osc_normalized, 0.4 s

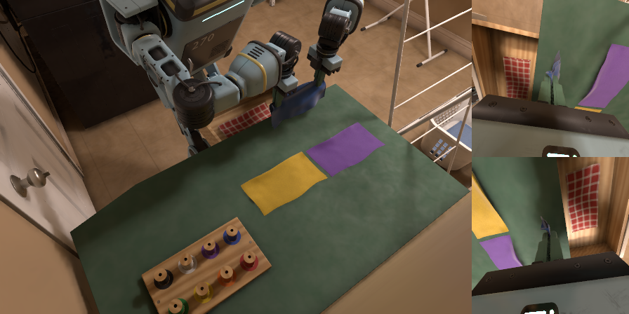R 411 6 921, 1 0 -100, -99 17 -1, 3. L 442 185 921, 0 -1 -100, 98 -20 1, 2. Base. Camera 860 -602 1645, -42 40 -81, 68 73 0

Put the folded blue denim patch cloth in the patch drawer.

[-0.250, -0.230, 0.004, 0.003, 0.007, 0.000, 0.90, -0.253, -0.225, -0.001, 0.006, 0.005, 0.007, 0.96, 0.000, 0.000, 0.000]
